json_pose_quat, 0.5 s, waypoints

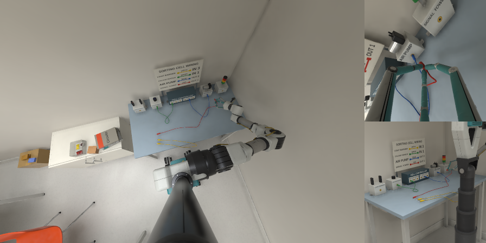R 556 -538 78, 74 18 -65, -63 -16 -76, 7, tips 0 -14 200, 7 1 198, -8 1 198. Base. Camera 28 -28 1179, 35 -9 -93, -27 -96 -1
{"arm": {"position": [0.556, -0.538, 0.078], "rotation": [0.330, -0.716, 0.559, -0.257], "gripper": 0.007, "thumb": [0.000, -0.014, 0.200], "index": [0.007, 0.001, 0.198], "middle": [-0.008, 0.001, 0.198]}, "base": [0.000, 0.000, 0.000]}

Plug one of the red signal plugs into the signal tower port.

{"arm": {"position": [0.600, -0.660, 0.064], "rotation": [0.312, -0.641, 0.630, -0.309], "gripper": 0.006, "thumb": [0.000, -0.013, 0.199], "index": [-0.007, -0.001, 0.193], "middle": [0.006, 0.000, 0.194]}}
